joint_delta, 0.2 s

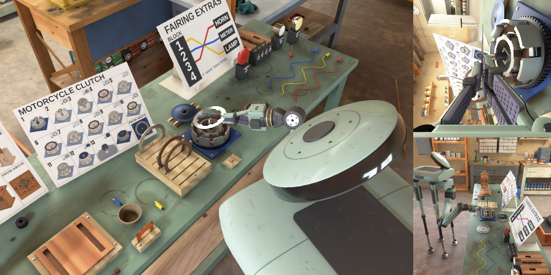R joints 85 49 -48 119 99 -74 -116, 697 -139 943, 71 65 -26, -19 -18 -96, 1. Torso joints 547. Base. Camera -126 379 1837, 62 -32 -72, -47 -88 -1

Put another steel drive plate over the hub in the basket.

R503489495499497495491499 B500500500
